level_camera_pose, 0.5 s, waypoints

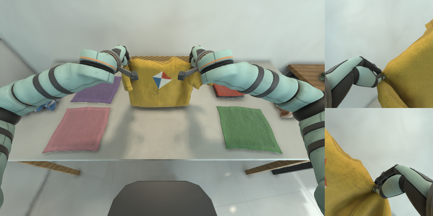R 119 271 420, 1 86 52, 1 -52 86, 0, tips 14 38 102, 19 46 105, 4 45 104. L -141 269 419, 0 85 53, 0 53 -85, 0, tips 18 -44 101, 18 -52 107, 4 -32 98. Base. Head 0 45. Camera 558, 0 80 60, 100 0 0
R530568355501586552501448586000t500500500i500500500m500500500 L465567355500585553500553415000t500500500i500500500m500500500 B500500500 E500500

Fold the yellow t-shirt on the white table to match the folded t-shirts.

R530581343500587549501451587000t506538469i497471481m500486492 L465581343499587549499549413000t503465469i497538477m500503498 E501500
